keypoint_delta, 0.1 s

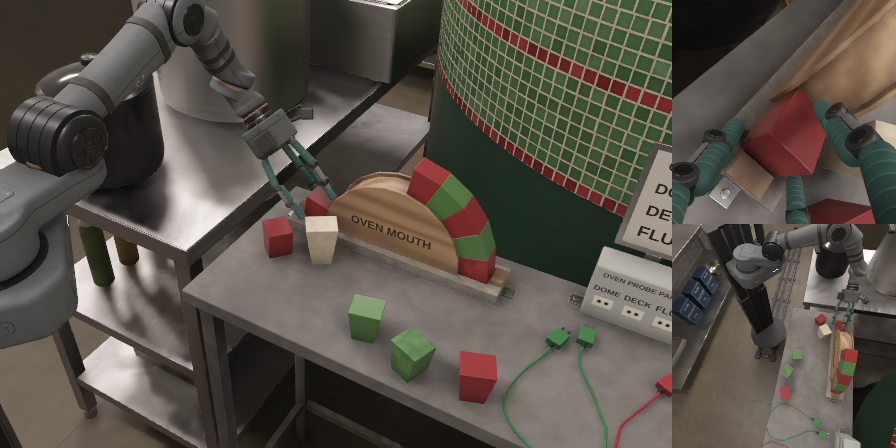R -19 760 1053, 58 74 -33, 65 -67 -37, 74. Base. Camera 819, 2 62 79, 100 -3 0

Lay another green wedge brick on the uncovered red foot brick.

R487481503501500500500500500 B500500500
